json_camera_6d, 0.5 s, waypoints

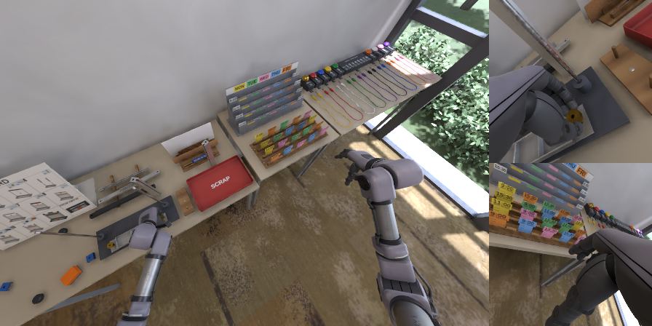R 400 25 659, 0 45 89, 0 -89 45, 96, tips 15 -12 123, 26 105 124, 5 106 125, -16 106 122, -40 102 103. L -409 271 802, 0 46 89, 53 75 -39, 18, tips 16 -30 124, 22 -64 125, 5 -62 125, -12 -42 56, -28 -39 51. Base. Head 0 63. Camera 885, 0 -45 -89
{"right": {"position": [0.400, 0.025, 0.659], "rotation": [-1.000, 0.000, -0.001, -0.001, -0.891, 0.455], "gripper": 0.096, "thumb": [0.015, -0.012, 0.123], "index": [0.026, 0.105, 0.124], "middle": [0.005, 0.106, 0.125], "ring": [-0.016, 0.106, 0.122], "little": [-0.040, 0.102, 0.103]}, "left": {"position": [-0.409, 0.271, 0.802], "rotation": [0.847, -0.470, 0.248, 0.532, 0.754, -0.386], "gripper": 0.018, "thumb": [0.016, -0.030, 0.124], "index": [0.022, -0.064, 0.125], "middle": [0.005, -0.062, 0.125], "ring": [-0.012, -0.042, 0.056], "little": [-0.028, -0.039, 0.051]}, "base": [0.000, 0.000, 0.000], "head": [0.000, 1.100]}

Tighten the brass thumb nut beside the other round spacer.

{"right": {"position": [0.399, 0.024, 0.660], "rotation": [-1.000, 0.000, 0.000, 0.000, -0.891, 0.454], "gripper": 0.096, "thumb": [0.015, -0.012, 0.123], "index": [0.026, 0.105, 0.124], "middle": [0.005, 0.106, 0.125], "ring": [-0.016, 0.106, 0.122], "little": [-0.040, 0.102, 0.103]}, "left": {"position": [-0.410, 0.270, 0.802], "rotation": [0.935, 0.316, -0.158, -0.354, 0.835, -0.422], "gripper": 0.003, "thumb": [0.016, -0.036, 0.122], "index": [0.022, -0.061, 0.124], "middle": [0.005, -0.060, 0.124], "ring": [-0.012, -0.043, 0.056], "little": [-0.027, -0.039, 0.051]}, "base": [0.000, 0.000, 0.000], "head": [-0.001, 1.100]}
